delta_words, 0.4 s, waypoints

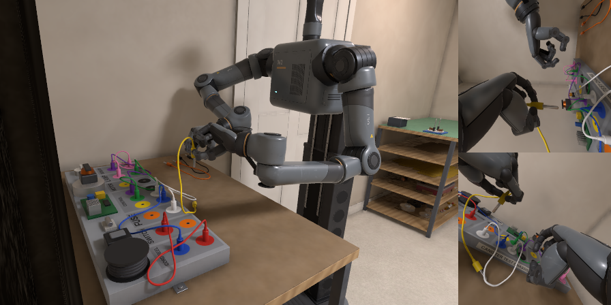R -109 272 875, -43 87 -24, -77 -49 -40, 9, tips 18 28 108, 26 65 108, 6 44 75, -13 40 67. L -98 210 727, -92 36 -14, 32 49 -81, 0, tips 15 -34 107, 25 -56 108, 6 -45 63, -14 -43 56. Base. Camera 408, 1 28 96, 100 -4 0

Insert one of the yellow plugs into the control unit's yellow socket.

R right 0t500500501i500500500m500500500r500500500 L left 122 down 41 near 21 ccw 6t505483491i499516489m500500500r500500500 B500500500
